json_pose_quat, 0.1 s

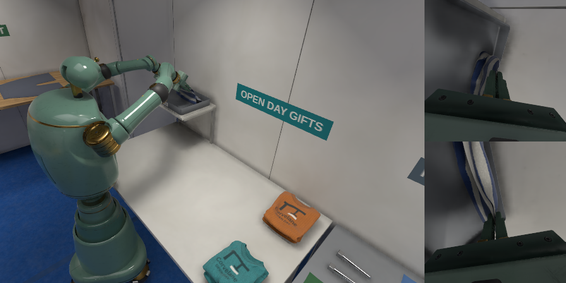R 683 45 409, 74 2 -67, 67 1 75, 5. L 677 217 412, 75 2 -66, 66 3 75, 3. Base. Camera -166 -1104 997, 57 60 -56, 75 -66 5
{"right": {"position": [0.683, 0.045, 0.409], "rotation": [0.284, 0.639, 0.652, 0.293], "gripper": 0.005}, "left": {"position": [0.677, 0.217, 0.412], "rotation": [0.288, 0.632, 0.658, 0.291], "gripper": 0.003}, "base": [0.000, 0.000, 0.000]}

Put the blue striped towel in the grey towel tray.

{"right": {"position": [0.664, 0.046, 0.391], "rotation": [0.250, 0.653, 0.666, 0.258], "gripper": 0.004}, "left": {"position": [0.658, 0.218, 0.394], "rotation": [0.253, 0.646, 0.673, 0.257], "gripper": 0.000}}
